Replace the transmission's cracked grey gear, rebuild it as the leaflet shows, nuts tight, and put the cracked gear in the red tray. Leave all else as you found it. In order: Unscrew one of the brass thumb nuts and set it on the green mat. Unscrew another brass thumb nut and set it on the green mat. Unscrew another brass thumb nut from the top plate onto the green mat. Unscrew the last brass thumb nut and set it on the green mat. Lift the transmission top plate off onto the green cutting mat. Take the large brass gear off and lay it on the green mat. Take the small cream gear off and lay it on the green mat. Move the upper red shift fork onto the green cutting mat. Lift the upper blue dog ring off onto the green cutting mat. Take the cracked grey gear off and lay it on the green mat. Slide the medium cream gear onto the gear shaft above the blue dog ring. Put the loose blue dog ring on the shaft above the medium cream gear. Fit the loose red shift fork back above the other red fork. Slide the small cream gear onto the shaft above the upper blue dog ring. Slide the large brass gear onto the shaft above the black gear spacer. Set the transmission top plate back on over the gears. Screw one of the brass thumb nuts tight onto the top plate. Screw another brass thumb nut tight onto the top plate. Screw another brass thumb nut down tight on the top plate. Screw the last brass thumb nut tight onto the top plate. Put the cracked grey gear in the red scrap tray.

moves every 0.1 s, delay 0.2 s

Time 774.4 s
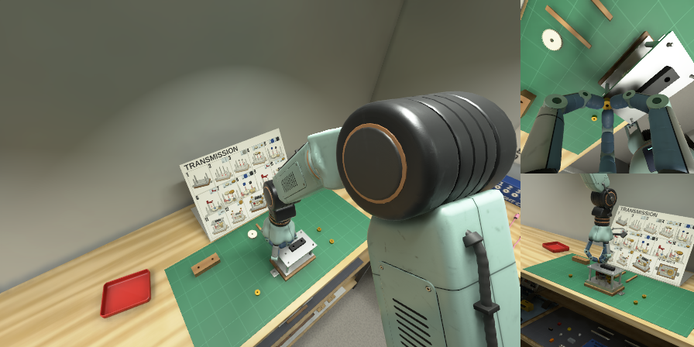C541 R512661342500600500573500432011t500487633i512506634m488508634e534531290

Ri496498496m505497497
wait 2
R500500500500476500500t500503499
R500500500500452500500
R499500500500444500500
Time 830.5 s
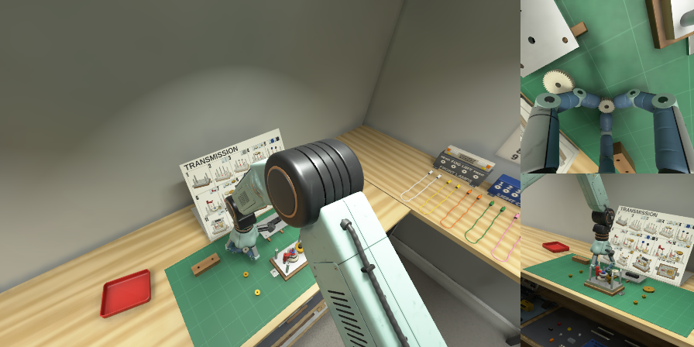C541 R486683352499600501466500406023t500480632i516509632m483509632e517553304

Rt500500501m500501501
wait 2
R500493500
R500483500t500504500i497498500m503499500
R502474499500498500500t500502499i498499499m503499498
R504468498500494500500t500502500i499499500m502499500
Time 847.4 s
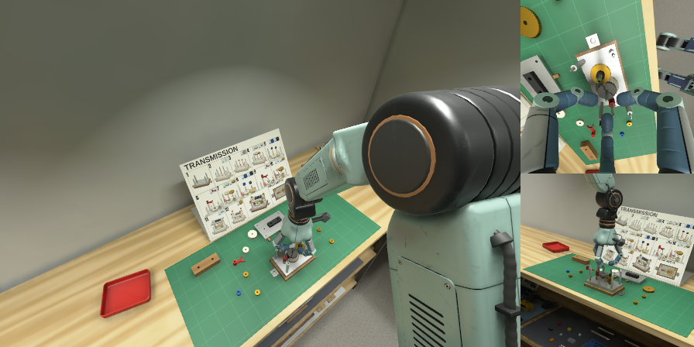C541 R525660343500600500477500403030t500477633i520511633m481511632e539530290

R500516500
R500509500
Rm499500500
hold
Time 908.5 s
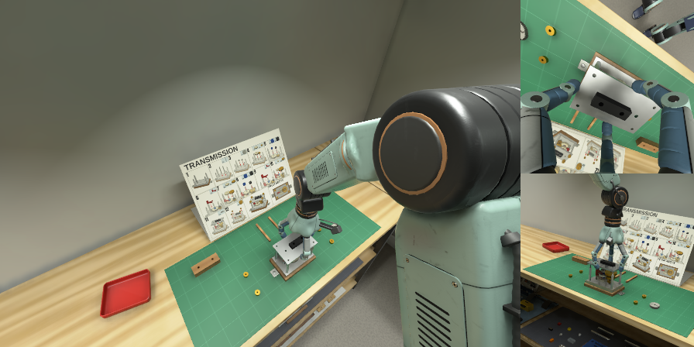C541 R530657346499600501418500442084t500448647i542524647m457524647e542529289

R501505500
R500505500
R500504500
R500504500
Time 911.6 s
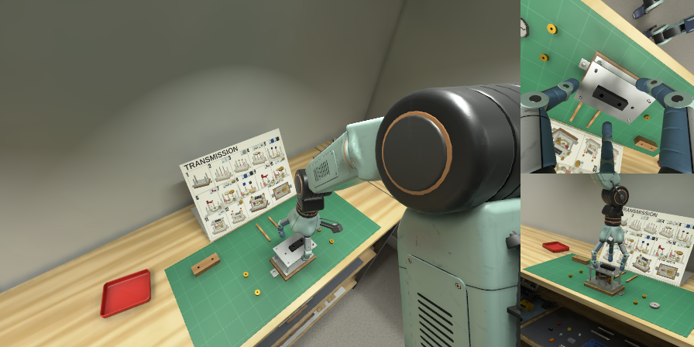C541 R530656346498600501420499440092t500446647i547527647m453527647e542528288

R474498477500487500500t500511488i488494487m511494487
R468498472500487500500t500511489i490494490m510495490
R463499467500487499500t500509494i491495495m509495495
R461501466500486500500t500506497i491495498m509495498
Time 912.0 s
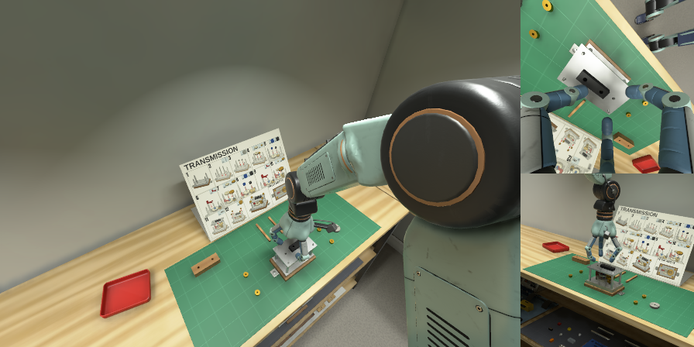C541 R522653339498600501435500424055t500463639i531518638m469517638e540525283

R466505469499486500500i495497499m505497499
R470509473499486500500t500503499i495497500m505497500
R477515480499487500500t500505500m503498500
R484520486500487501500t500502500i500500499m500500499
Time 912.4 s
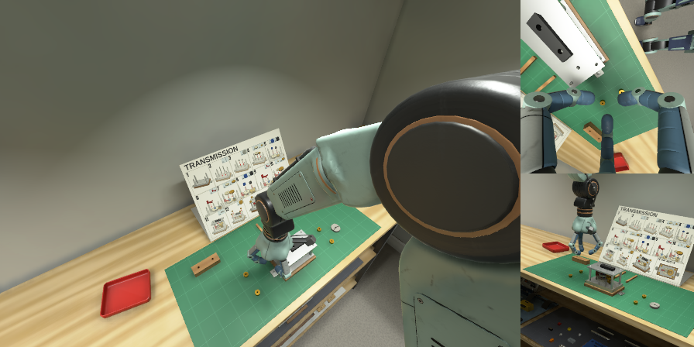C541 R506653325500600501452501412034t500472633i521512633m479512633e534523277

R489527490500487501500t500504499i498499498m503498498
R492531493500489500500t500504500i499499500m501499500
R495529495500493500500t500501499i498499499m502499499
R497523497t500502499i495497498m505497498
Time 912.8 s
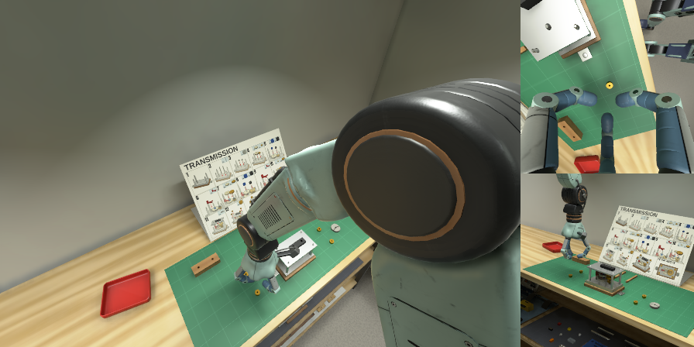C541 R499660318499600501468501405029t500476633i519511632m481511632e528526280

R499513499t500501500i499500500m501500500
Rt500503499i498499499m503499499
Rt500501501i502501502m497502502
Rt500500501m498501502
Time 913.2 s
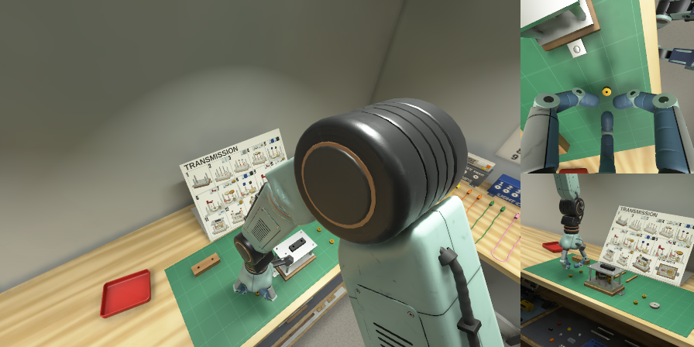C541 R497672316500600501476500403021t500479632i515509631m485508631e523532286

Rt500501500i499499500m501499500
Rt500500501i501500500m499500500
Rt500502499i497499499m503498499
Rt500500501i501501501m499500501
Rt500502499i498499499m502499499
Rt500504498i495497497m505497497
Rt500501500i499499500m501500500
Ri501501502m498501502
R500501500m497502502
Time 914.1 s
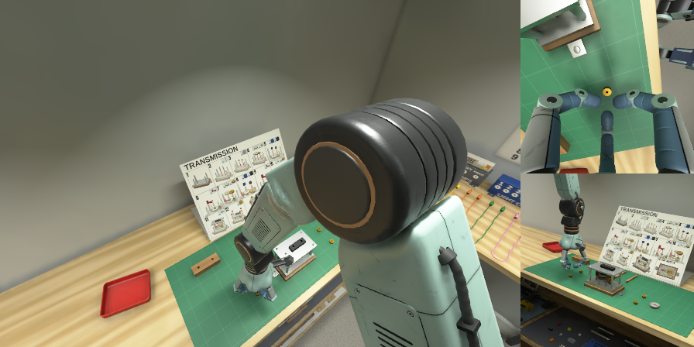C541 R497672316499600501476501403017t500483632i514508631m486508631e523532286

R500507500i502501501
R500513500
R500517501
R500519501
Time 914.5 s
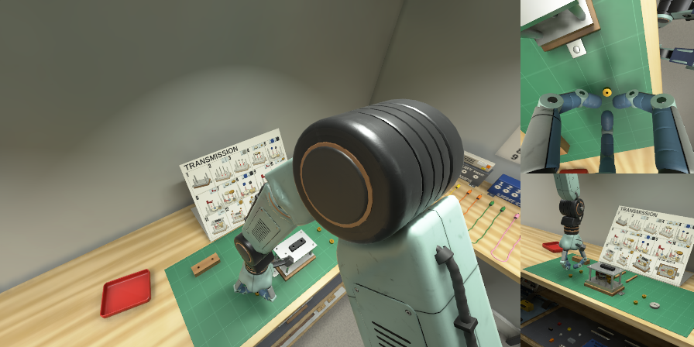C541 R497673316499600501476501403019t500483632i515509633m485509632e522532287

R500517500
R500512500
R500506500
hold
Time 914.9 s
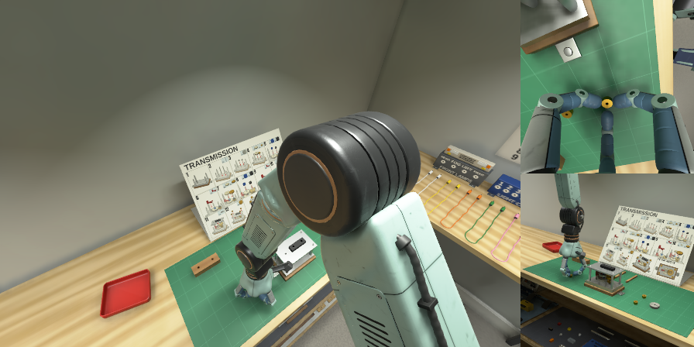C541 R497681316499600500476500403019t500483632i515509632m485509632e519538292

hold
Rt500505500i496498500m504498500
hold
Rt500505500i496498500m504498500
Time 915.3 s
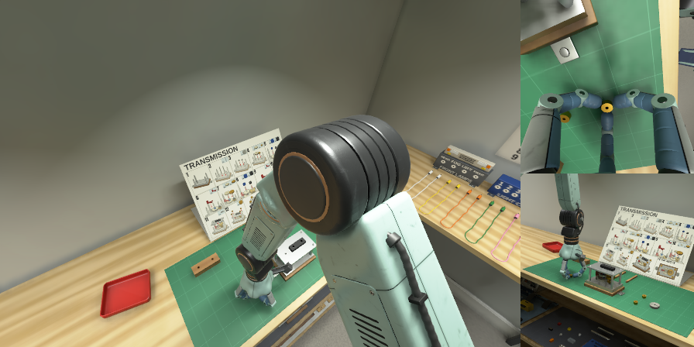C541 R497682316499600501476500403019t500483632i515509632m485509632e519539293

Rt500499500i500499500m500499500
Rt500501499i497498498m503498498
Rt500503497i494497496m506497496
Rt500506497i493496495m507496495
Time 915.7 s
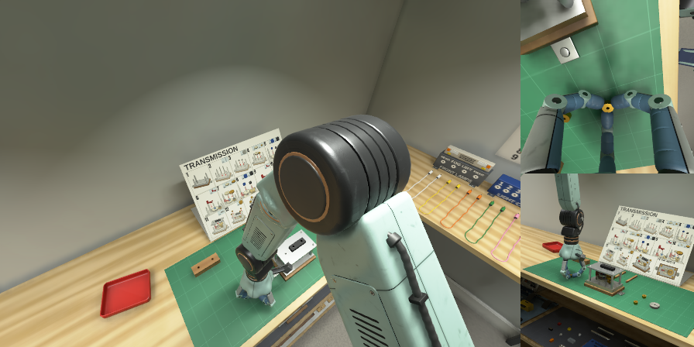C541 R497682316499600501476501403013t500486633i513507633m487507633e519539292

Rt500505497
hold
hold
R500491500500499500500i494497496
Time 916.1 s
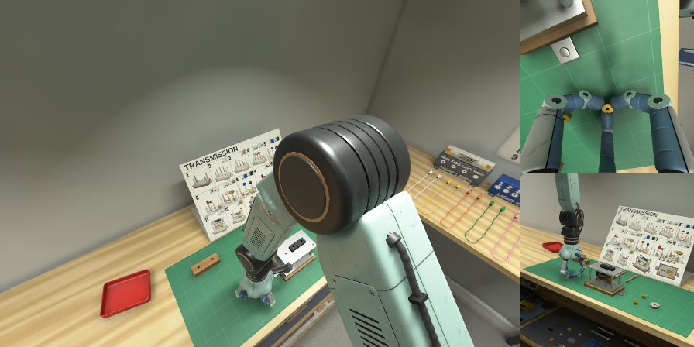C541 R497682316499600501476501403011t500487632i512506632m488507632e519539292

R500480500500497500500
R501472500500493500500
R503468502500489500500
R509468505500487500500
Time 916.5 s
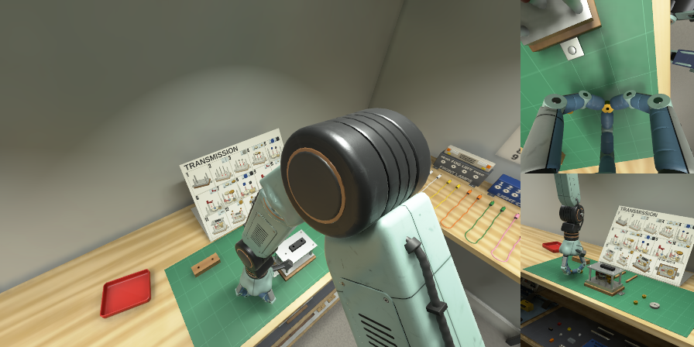C541 R497677316499600501480501402011t500487632i512506632m488507632e521536290

R516469509499487500500
R524470515499487499500
R530472519500487499500
R533479520500487500500
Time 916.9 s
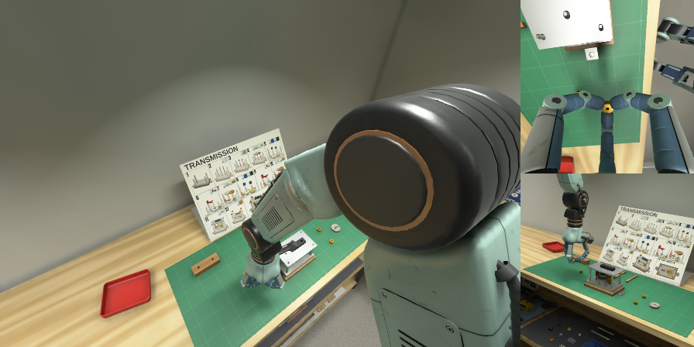C541 R501664319499600501496501400011t500487632i512506632m488507632e528527282

R532487519500487500500
R527496517500487499500
R519504512500488498500
R509510506501492498500
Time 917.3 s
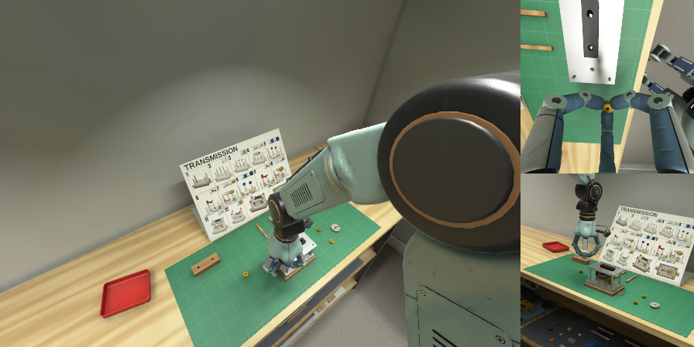C541 R516655328499600501518501402011t500487632i512506632m488507632e537523279

R503512503501496498500
R501508501
R500503500
hold
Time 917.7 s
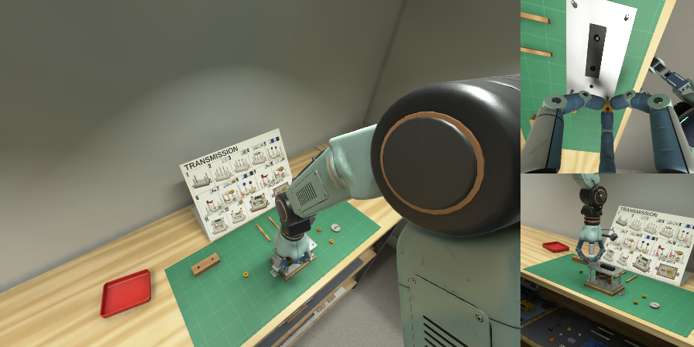C541 R520659330501600501528501404011t500487632i512506632m488507632e538525282

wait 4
R501501500
R501502501
R500503501
R500503500
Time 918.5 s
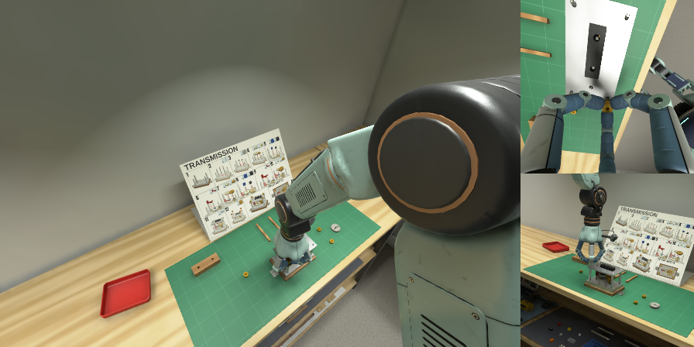C541 R520659330501600501528501404011t500487632i512506632m488507632e537526283

R500502500
R500502500
R500503500
R500503500
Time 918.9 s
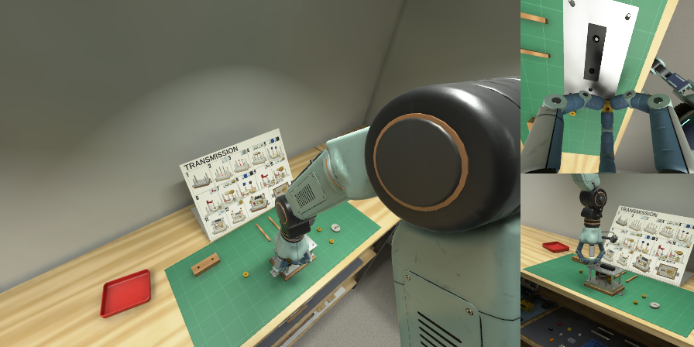C541 R520660331501600501528501404011t500487632i512506632m488507632e537526284

R500503500
hold
hold
R501501500500524502500
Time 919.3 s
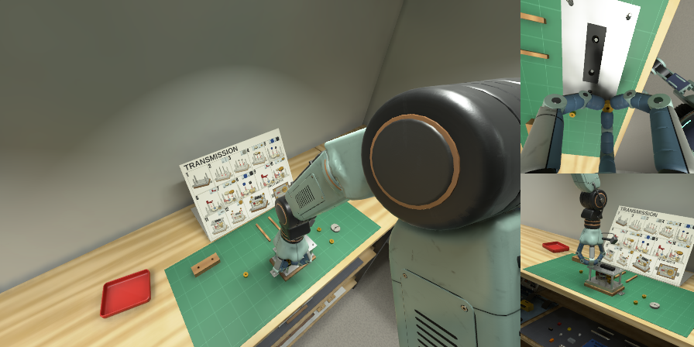C541 R520662331501600501528501404011t500487632i512506632m489506632e537527285

R501501501500549502500t500505497i493497496
R500500500500558501500m506496496
R500500500500558501500i493498496
R500501500500559500500i492498496
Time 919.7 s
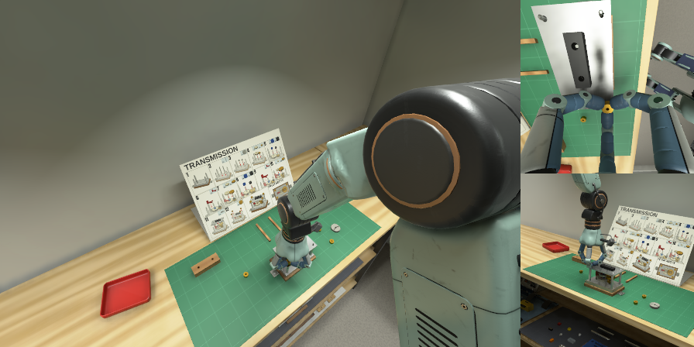C541 R520662331500600501492501400010t500487632i512506631m488507632e537527285

R500502500499559500500
R500500500499559501500
R500500500500560501500
R500500501500561500500
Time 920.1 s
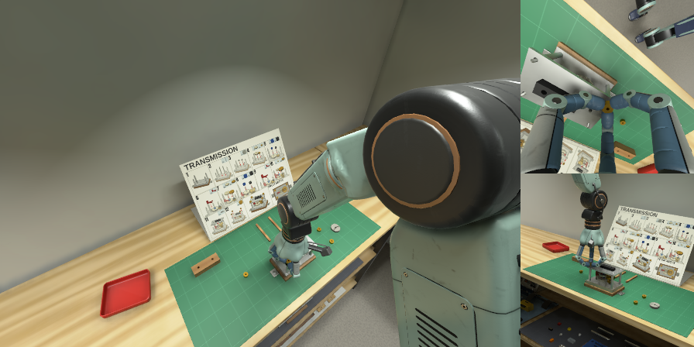C541 R520662331500600501418500443010t500487632i512506632m489507632e537527285

R499501501500559500500
R499501501500560500500
R500500501500560500500
R500500501500559500500
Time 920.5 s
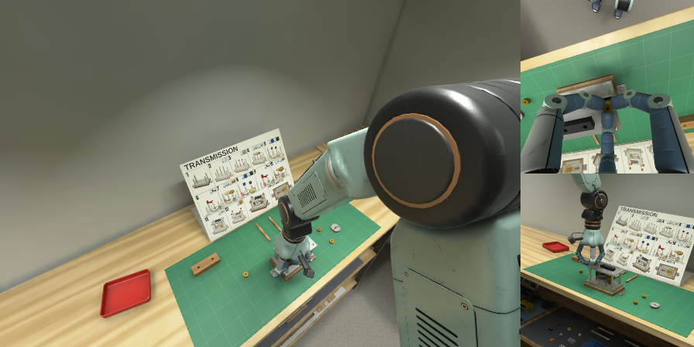C541 R520662331499600501402499518010t500487632i512506632m489507632e538527285

R500501501500559501500
R500501501500560501500i491500495m504493496
R500501501499559501500
R500501501499559500500m505495496
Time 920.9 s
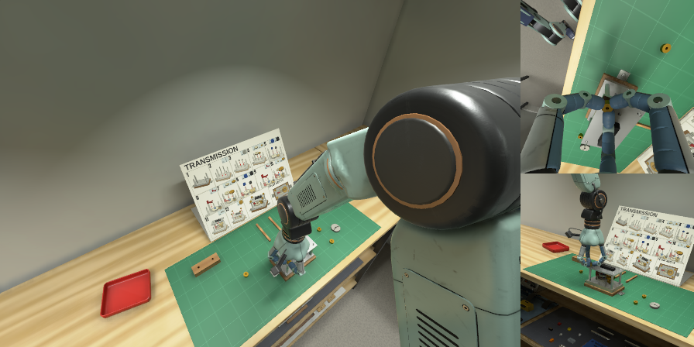C541 R520662331500600501463499593010t500487632i512505632m489507632e538527285

R501500501500559500500i492499496m506496496
R501500501500560500500
R501501501500560501500
R501501501500561501500
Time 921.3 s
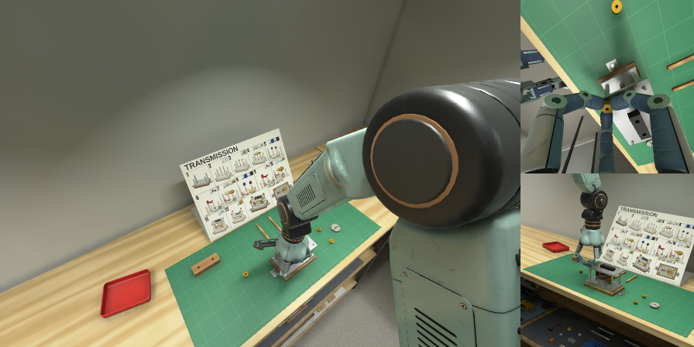C541 R520662331500600501549499587010t500487632i511507631m488506632e538527285

R501500500500560500500
R501500500500559500500
R501501500500560500500t500504498i495500498m505497497
R501502500499560501500t500501499i498501499m502498499
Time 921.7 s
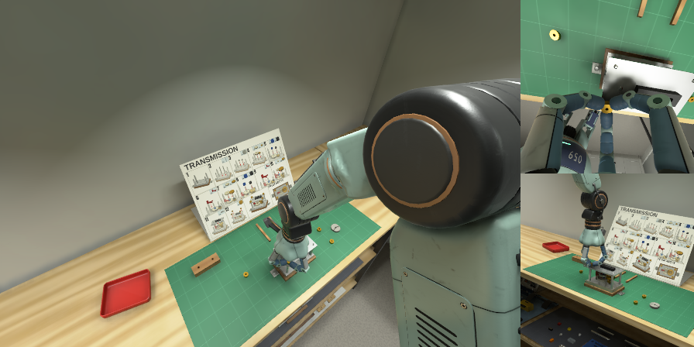C541 R520662331500600501599500517010t500487632i511505631m488506632e538527285

R500501500499552501500t500499500i501501500m499500500
R500501500500510500500t500496500i502502500m498501500
R500501500500465499500t500497500
R500500500500444499500
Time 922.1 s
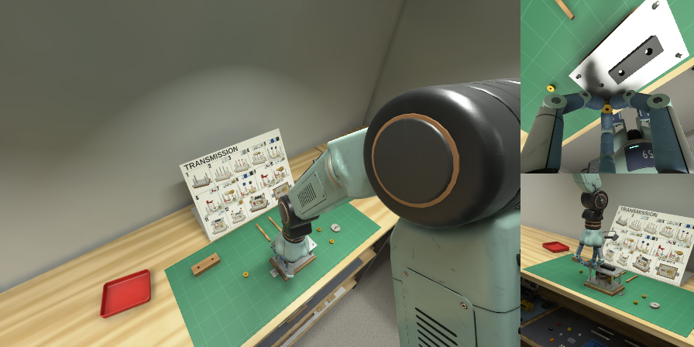C541 R520662331499600501582501442011t500487632i512506632m487507632e538527285

R500500500500440500500
R500499500500441500500
R500499501500440500500i502498500
R499500501500440500500
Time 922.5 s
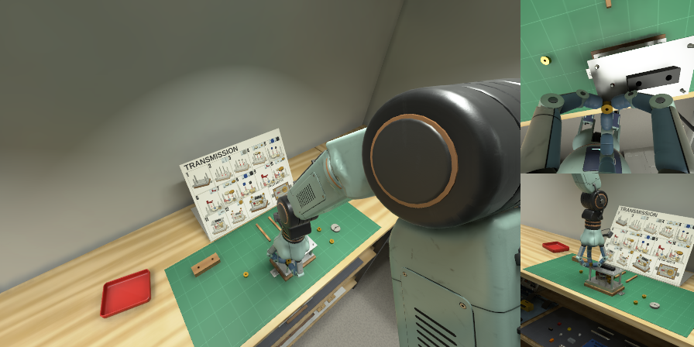C541 R520662331500600501600500498016t500484632i512509632m485508632e537527285

R499500501499441500500i503499500
R500498500500440500500t500499500i502501500
R500498500500440500500i501501501
R500499500500442500500m499501500
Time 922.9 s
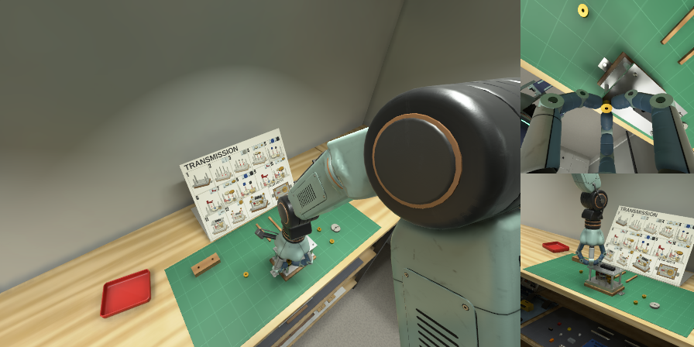C541 R520662331500600501572499570016t500483632i514507631m485508632e538527285

R500499500500440500500
R500499500500440500500
R500498500500440499500
R500499500500441499500
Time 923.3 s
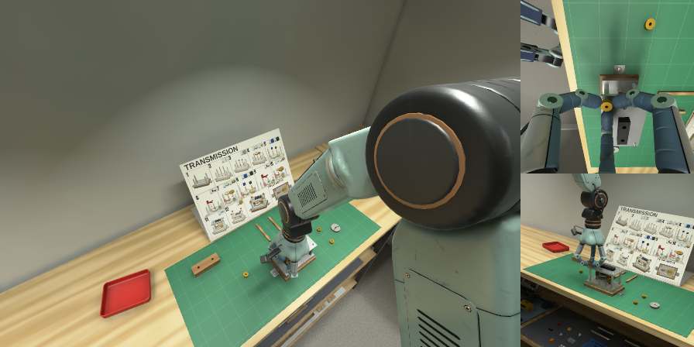C541 R520661331499600501491499600018t500483632i515508632m485508632e538526284

R500500500500440500500
R500500500500441500500
R500500500500440500500
R500500500500440500500
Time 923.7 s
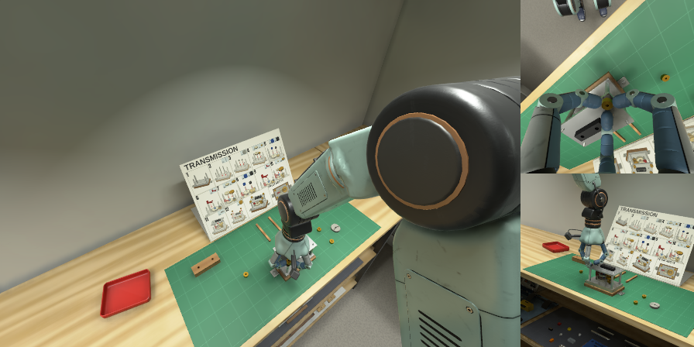C541 R520660331499600501411499545019t500483632i515508632m485509632e538526284

R500500500500440499500
R500500500500440499500
R500500500500441500500
R500500500500441500500
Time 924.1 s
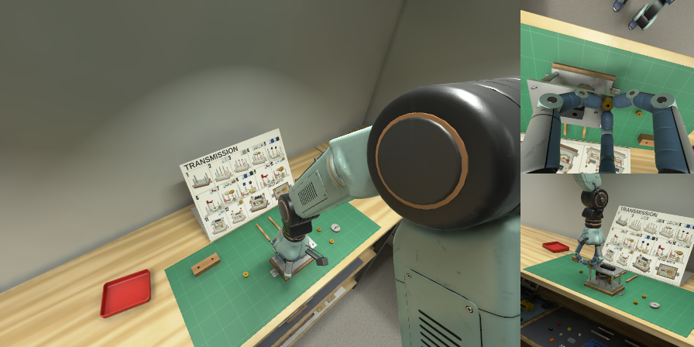C541 R520660331499600501409500458019t500483632i515508632m485509632e538526284

R500500500500441500500t500505500i496498500m504498500
R500500500500441500500
R499500499501446499500i496498500
R499500499501467498500t500504501i501500500m504498501
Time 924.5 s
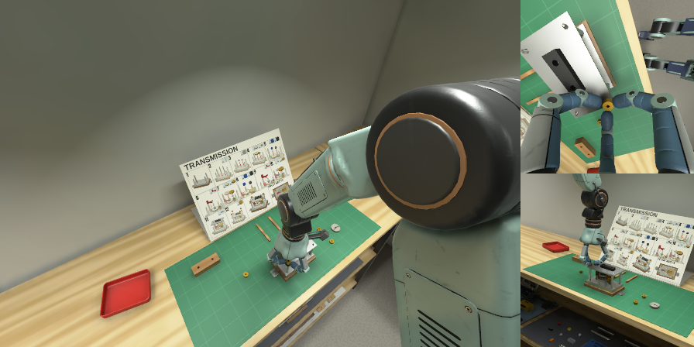C541 R520660331500600500477500403017t500483632i514508632m485508632e538526284

Rt500500499i498498498m502499499
R499501500500498500500t500502498i495496496m504498497
Rt500504496i491495494m507496494
Rt500503498i494496496m504498497
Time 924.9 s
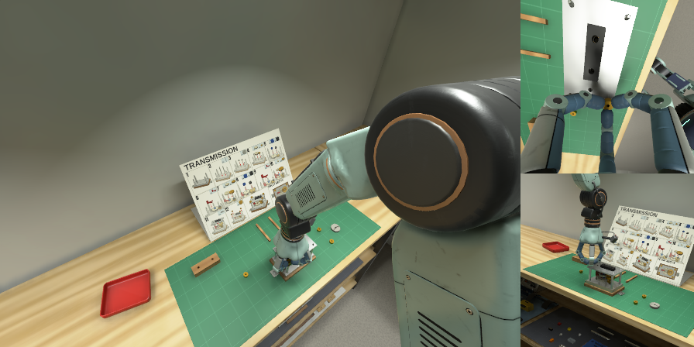C541 R520660331501600501528501404012t500487633i513508633m488507633e537526284

R500500500500504501500
R501500501499524502500
R501500501499547501500i494497497
R501500500500557500500
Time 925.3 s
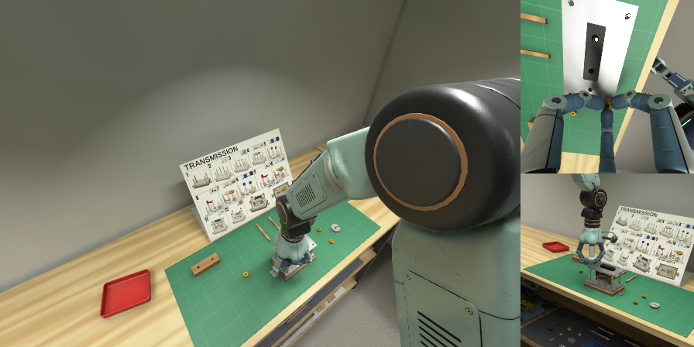C541 R520660331500600501526501404010t500487632i512507632m489506632e537526284

R501500500500560500500t500503498i493496496m505497496
R500500500500559500500t500504497i493496495m506497495
R500501500500559500500i492496495m507496495
R500501500500560500500
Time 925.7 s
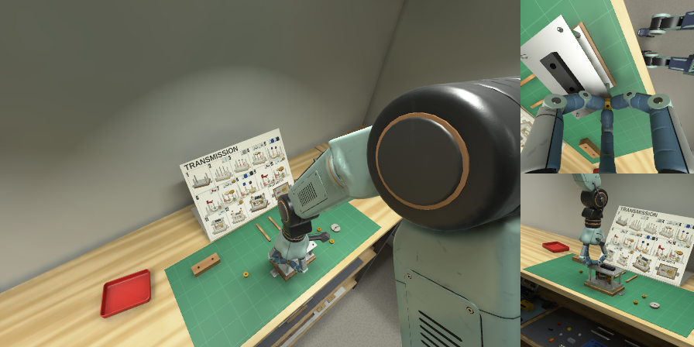C541 R520660331500600501460501408010t500487631i512507632m489506632e538526284

R500500500500559501500t500504498
R500500501500559501500
R500500501500561500500
R500501501500560500500
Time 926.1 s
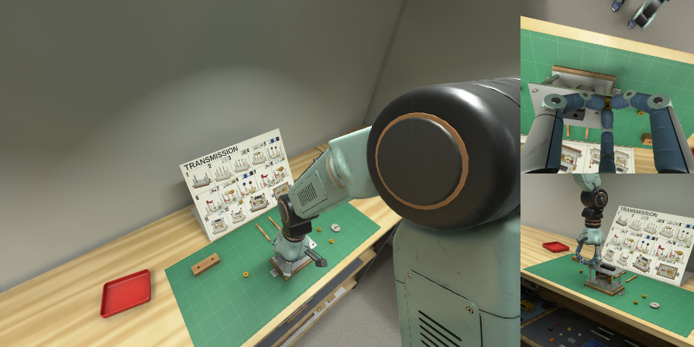C541 R520660331500600501404500473010t500487631i512506632m489506632e538526284

R500501501500559500500
R500501501500559500500
R500501501500560501500
R500501501500559501500
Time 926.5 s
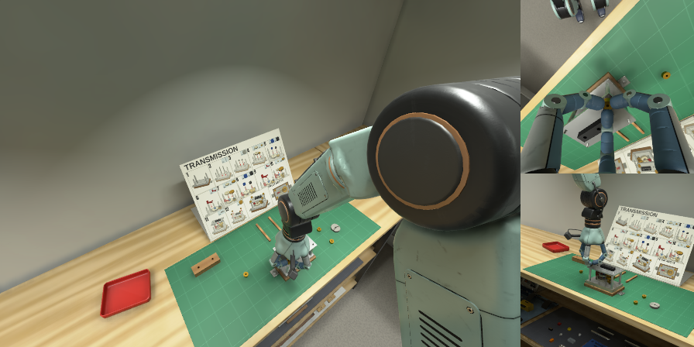C541 R520660331500600501426499567010t500487631i512506632m489506632e538526284

R500501501500560500500
R500501501500558500500
R500501501500560500500
R500501501500560500500
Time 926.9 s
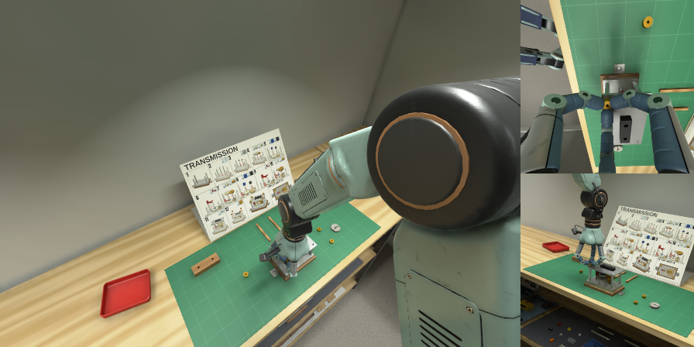C541 R520660331500600501496499600010t500487631i512506632m489506632e538526284

R500501501500560500500
R500501501500560501500
R500501501500560500500
R500501501500559500500
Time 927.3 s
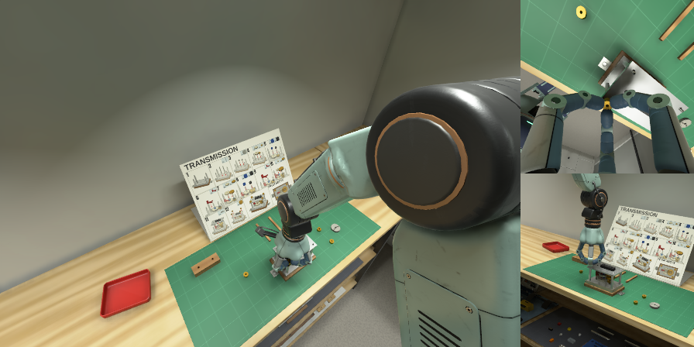C541 R520660331500600500575500566010t500487631i512506632m489506632e538526284

R500501501500560500500t500504498i494498496m504497497
R500501501500560500500t500501500i498499499m502499499
R500501501500551500500t500499500i501500500m499500500
R501501501500510500500t500496500i503501500m497502500
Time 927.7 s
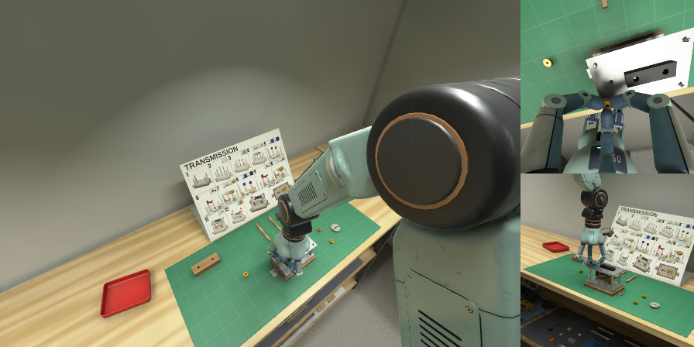C541 R520660331499600500596501471010t500487631i512506632m489506632e538526284

R501501501500465500500
R500500500500445499500
R500500500501442500500t500499500i501501500
R500500500500440500500i501501500
